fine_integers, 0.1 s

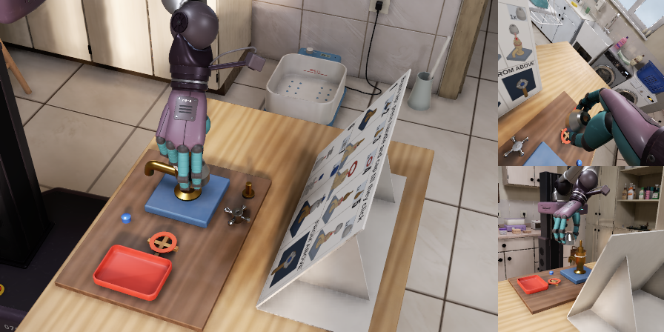R 593 -351 200, -1 0 -100, 14 -99 0, 43, tips 15 16 124, 24 74 125, 7 74 125, -10 42 56, -22 41 51. Camera 860 -1102 946, -17 72 -68, 97 25 2
59287,-35148,19995,-31339,-2162,214,4317,1521,1610,12436,2380,7414,12545,665,7440,12531,-1030,4200,5596,-2181,4102,5103

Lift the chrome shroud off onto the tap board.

61066,-38647,14432,-31415,-1754,122,2844,1619,3382,12131,2267,6507,12413,645,6523,12299,-1055,4223,5572,-2138,4103,5091
